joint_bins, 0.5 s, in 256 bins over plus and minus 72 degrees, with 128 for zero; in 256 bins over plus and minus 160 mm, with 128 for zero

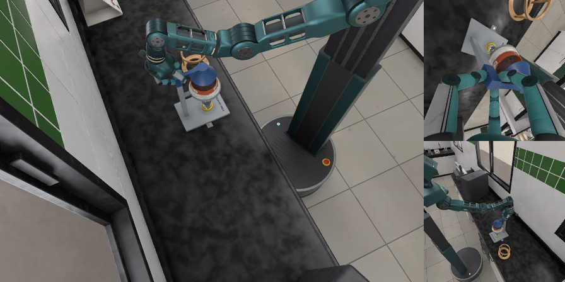R joints 40 64 49 5 -98 164, 491 -362 285, -38 16 -91, -84 35 41, 22, tips 0 -25 150, 15 9 151, -14 8 151. Torso joints 841. Base. Camera 853 227 1227, -26 -32 -91, -71 70 -4

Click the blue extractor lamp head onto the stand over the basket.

128 130 129 128 125 128 50 128 112 133 147 139 138 110 139 138 128 128 128 128
